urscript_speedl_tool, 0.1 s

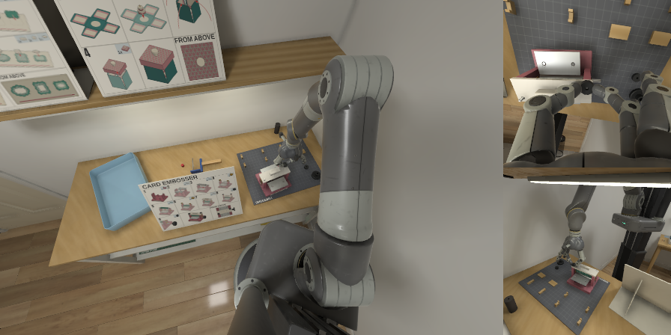R 183 835 497, -1 100 1, 92 1 38, 19, tips 0 -22 175, 30 100 175, 0 20 177, -30 96 175. Base. Head 20 61. Camera 979, 0 87 49, 100 0 0

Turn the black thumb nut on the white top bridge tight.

speedl(in_tool([0.000, 0.000, 0.000, 0.00, 0.00, 0.00]), a=5)
rq_move(249)
set_thumb([0.000, 0.000, 0.000])
set_index([0.000, 0.000, 0.000])
set_middle([0.000, 0.000, 0.000])
set_ring([0.000, 0.000, 0.000])
set_base([0.000, 0.000, 0.00])
set_head([0.00, 0.00])
